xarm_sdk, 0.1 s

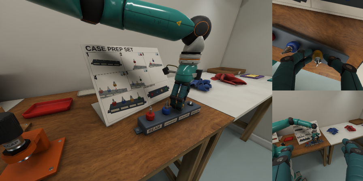R 277 -248 430, 57 74 -35, 78 -62 -4, 126, tips 0 -75 146, 12 74 147, -12 74 147. L 517 129 57, 1 0 -100, 100 -7 1, 30, tips 0 24 145, 12 -23 147, -12 -23 147. Head 41 22. Camera 179 60 236, 70 60 -38, 65 -76 0
right.set_servo_cartesian([276.7, -248.1, 429.9, -174.2, -69.5, 46.0])
right.set_gripper_position(850)
right.move_thumb(0.0, -74.9, 145.6)
right.move_index(11.5, 73.6, 146.7)
right.move_middle(-11.5, 73.6, 146.7)
left.set_servo_cartesian([517.0, 129.5, 57.5, 179.7, 0.1, 86.2])
left.set_gripper_position(199)
left.move_thumb(0.0, 23.9, 145.3)
left.move_index(11.5, -22.6, 146.7)
left.move_middle(-11.5, -22.8, 146.9)
head.move(40.6, 22.4)

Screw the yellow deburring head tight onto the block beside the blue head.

right.set_servo_cartesian([276.6, -248.1, 430.0, -174.3, -69.5, 46.1])
left.set_servo_cartesian([517.1, 130.9, 57.5, 179.7, 0.1, 85.2])
left.set_gripper_position(145)
left.move_thumb(0.0, 19.9, 145.3)
left.move_index(11.5, -18.1, 146.7)
left.move_middle(-11.5, -17.3, 146.9)
